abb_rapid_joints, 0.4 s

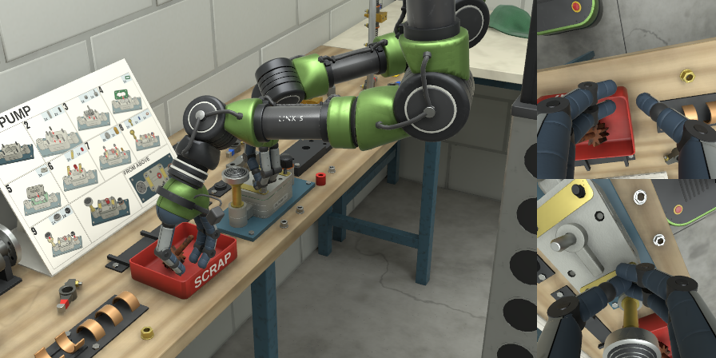R joints -48 5 78 -40 -73 -98, 420 50 886, 1 0 -100, -91 42 -1, 0, tips 0 -3 141, 12 -1 141, -12 3 143. L joints 13 -14 98 -38 -67 -109, 373 353 892, 0 0 -100, 27 96 0, 20, tips 0 19 145, 12 -18 147, -12 -18 147. Torso joints 821. Base. Camera -284 1150 1578, 47 -75 -47, -86 -51 -3
T_ROB_R: MoveAbsJ [-47.8,4.8,77.6,-40.5,-72.7,-97.8], vmax, fine, tool0;
T_ROB_R: g_MoveTo 0.0;
T_ROB_R: Set_thumb [0.0,-3.5,140.7];
T_ROB_R: Set_index [11.5,-1.4,141.5];
T_ROB_R: Set_middle [-11.5,3.5,143.4];
T_ROB_L: MoveAbsJ [13.1,-14.4,98.3,-37.8,-67.2,-108.9], vmax, fine, tool0;
T_ROB_L: g_MoveTo 20.0;
T_ROB_L: Set_thumb [0.0,18.8,145.4];
T_ROB_L: Set_index [11.5,-18.5,147.1];
T_ROB_L: Set_middle [-11.5,-18.0,147.0];
Set_torso [820.6];
Set_base [0.0,0.0,0.0];

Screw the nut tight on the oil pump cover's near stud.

T_ROB_R: MoveAbsJ [-47.8,4.8,77.1,-40.3,-72.6,-97.8], vmax, fine, tool0;
T_ROB_R: g_MoveTo 23.7;
T_ROB_R: Set_thumb [0.0,-20.1,145.3];
T_ROB_R: Set_index [11.5,20.1,146.9];
T_ROB_R: Set_middle [-11.5,19.1,147.2];
T_ROB_L: MoveAbsJ [13.0,-14.3,98.2,-37.8,-67.3,-108.8], vmax, fine, tool0;
T_ROB_L: g_MoveTo 20.1;
T_ROB_L: Set_thumb [0.0,19.1,145.5];
T_ROB_L: Set_index [11.5,-18.4,147.1];
T_ROB_L: Set_middle [-11.5,-17.9,147.0];
Set_base [-0.3,0.0,0.0];
